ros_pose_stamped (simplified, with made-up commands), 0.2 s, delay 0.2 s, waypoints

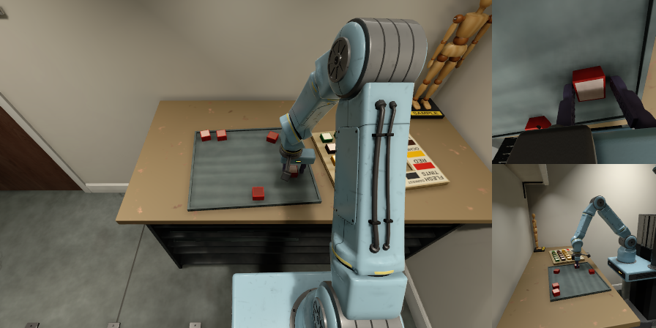R 503 36 32, 1 0 -100, -5 -100 0, 46. Base. Camera 16 183 663, 63 -1 -78, -2 -100 0
pose: {position: {x: 0.5031, y: 0.0362, z: 0.0317}, orientation: {x: -1.000, y: 0.024, z: -0.003, w: 0.002}}
gripper: {position: 0.0460}
base: {forward: 0.0000, left: 0.0000, turn_left: 0.000}

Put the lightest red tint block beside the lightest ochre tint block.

pose: {position: {x: 0.5031, y: 0.0364, z: 0.0323}, orientation: {x: -1.000, y: 0.019, z: -0.004, w: 0.001}}
gripper: {position: 0.0060}
base: {forward: 0.0000, left: -0.0006, turn_left: 0.000}
